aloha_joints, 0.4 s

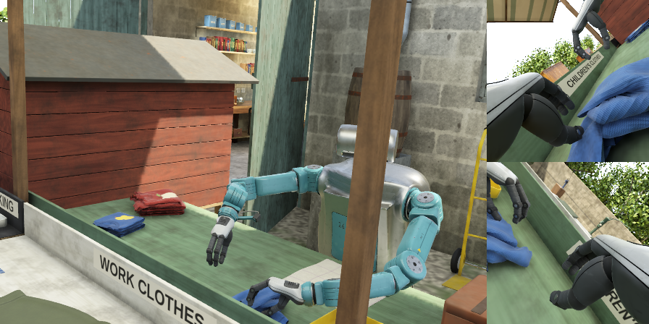R joints 97 30 -74 77 58 -51 27, 733 -111 106, 24 11 -97, 88 40 26, 42, tips 15 18 124, 21 75 125, 4 75 125. L joints 77 19 -44 45 114 -45 -72, 758 94 48, 35 -53 -77, -43 64 -63, 32, tips 15 -23 124, 21 -70 126, 4 -70 125. Torso joints 165. Base. Camera 1691 941 718, -69 -70 -20, -72 69 6
[1.336, 0.329, -0.769, 0.792, 1.984, -0.785, -1.252, 0.33, 0.015, -0.023, 0.124, 0.021, -0.070, 0.126, 0.004, -0.070, 0.125, 1.685, 0.515, -1.292, 1.348, 1.020, -0.897, 0.471, 0.44, 0.015, 0.018, 0.124, 0.021, 0.075, 0.125, 0.004, 0.075, 0.125, 0.165, 0.000, 0.000, 0.000]

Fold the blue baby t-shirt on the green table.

[1.329, 0.303, -0.759, 0.776, 1.985, -0.776, -1.274, 0.29, 0.015, -0.025, 0.124, 0.021, -0.068, 0.125, 0.004, -0.069, 0.125, 1.685, 0.515, -1.292, 1.348, 1.020, -0.897, 0.471, 0.44, 0.015, 0.019, 0.124, 0.021, 0.075, 0.125, 0.004, 0.076, 0.125, 0.165, 0.000, 0.000, 0.000]
